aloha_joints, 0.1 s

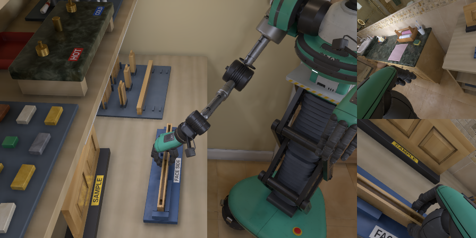R joints 35 11 -22 70 -14 -84 64, 597 -264 923, -1 -4 -100, 65 -76 2, 15, tips 15 30 124, 24 60 126, 6 60 125, -9 38 59, -21 39 54. L joints 77 45 -42 111 60 -107 47, 481 183 1290, 0 0 -100, -100 0 0, 96, tips 15 12 123, 21 -106 124, 4 -106 125, -13 -107 122, -28 -104 102. Torso joints 387. Base. Camera 1088 294 1836, -51 -51 -69, -70 71 0
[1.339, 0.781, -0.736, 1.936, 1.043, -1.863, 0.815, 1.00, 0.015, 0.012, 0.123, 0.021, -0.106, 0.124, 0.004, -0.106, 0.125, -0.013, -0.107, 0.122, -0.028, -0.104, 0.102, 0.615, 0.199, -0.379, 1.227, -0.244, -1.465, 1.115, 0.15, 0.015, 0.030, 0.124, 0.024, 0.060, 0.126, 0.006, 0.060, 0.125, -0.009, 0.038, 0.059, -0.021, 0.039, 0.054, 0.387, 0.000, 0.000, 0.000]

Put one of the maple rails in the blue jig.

[1.339, 0.781, -0.736, 1.936, 1.043, -1.863, 0.815, 1.00, 0.015, 0.012, 0.123, 0.021, -0.106, 0.124, 0.004, -0.106, 0.125, -0.013, -0.107, 0.122, -0.028, -0.104, 0.102, 0.597, 0.204, -0.371, 1.237, -0.237, -1.443, 1.124, 0.00, 0.017, 0.052, 0.116, 0.022, 0.048, 0.121, 0.005, 0.051, 0.121, -0.010, 0.038, 0.058, -0.020, 0.039, 0.054, 0.387, 0.000, 0.000, 0.000]
